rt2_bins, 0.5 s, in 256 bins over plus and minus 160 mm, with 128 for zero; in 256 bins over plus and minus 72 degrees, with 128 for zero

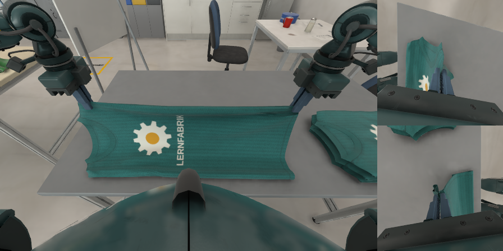R 430 -319 979, 0 0 -100, -100 0 0, 5. L 440 303 980, 1 0 -100, 100 0 1, 4. Base. Head 0 49. Camera 107 0 1261, 66 0 -75, 0 -100 0

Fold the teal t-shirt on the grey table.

0 92 129 158 128 128 128 241 91 129 157 128 128 128 255 128 128 128 128 128
